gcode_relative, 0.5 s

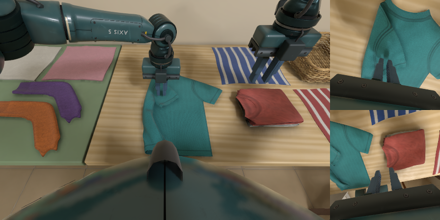R 421 -248 160, -1 0 -100, 0 -100 0, 23. L 492 12 36, 0 2 -100, -1 -100 -2, 10. Base. Head 0 52. Camera 104 0 424, 62 0 -79, 0 -100 0

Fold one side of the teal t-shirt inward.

T2 G91 G1 X-6.2 Y-8.5 Z7.3 A0.0 B0.0 C-11.6 S18.6
